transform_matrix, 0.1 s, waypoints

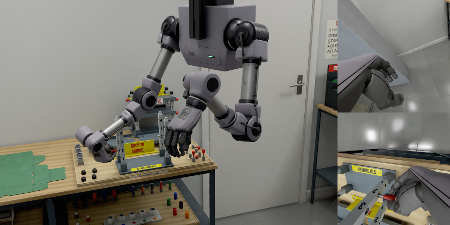R 328 -382 979, -84 -50 -21, 10 23 -97, 12, tips 14 33 125, 22 61 125, 5 59 125, -12 43 56, -28 40 51. L 480 310 1250, 0 0 -100, -100 0 0, 38, tips 15 -21 124, 23 -73 125, 5 -73 125, -13 -74 122, -34 -74 109. Base. Camera 1204 1177 1738, -59 -75 -31, -78 63 -4
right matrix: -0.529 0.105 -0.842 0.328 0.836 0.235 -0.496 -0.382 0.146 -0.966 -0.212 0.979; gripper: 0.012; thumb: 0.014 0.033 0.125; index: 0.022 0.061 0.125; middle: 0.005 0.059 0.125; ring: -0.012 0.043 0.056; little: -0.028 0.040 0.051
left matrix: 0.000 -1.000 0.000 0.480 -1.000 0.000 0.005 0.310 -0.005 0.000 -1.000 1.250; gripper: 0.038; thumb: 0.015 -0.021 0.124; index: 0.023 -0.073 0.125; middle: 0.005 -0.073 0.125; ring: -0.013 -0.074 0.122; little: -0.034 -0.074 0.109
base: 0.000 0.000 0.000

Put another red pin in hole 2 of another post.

right matrix: -0.529 0.103 -0.842 0.317 0.836 0.235 -0.496 -0.378 0.147 -0.967 -0.210 0.979; gripper: 0.000; thumb: 0.017 0.048 0.120; index: 0.021 0.052 0.123; middle: 0.005 0.053 0.123; ring: -0.012 0.042 0.056; little: -0.028 0.040 0.050
left matrix: 0.000 -1.000 0.000 0.480 -1.000 0.000 0.000 0.310 0.000 0.000 -1.000 1.250; thumb: 0.015 -0.020 0.124; ring: -0.014 -0.074 0.122
